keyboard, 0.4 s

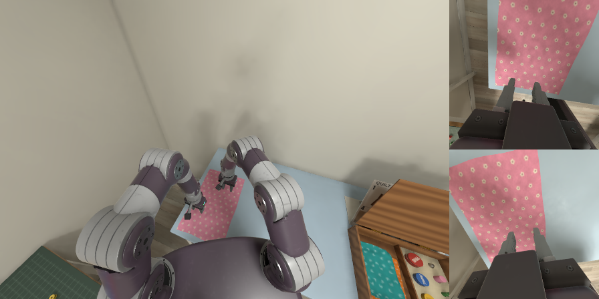R 17 803 449, 0 100 -1, 93 -1 -37, 39. L -142 792 321, 0 100 1, 93 0 -37, 38. Base. Camera 940, 0 72 69, 100 0 0

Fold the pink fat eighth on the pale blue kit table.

R> d2 f2 s3 q4 L> a3 f1 w7 q4
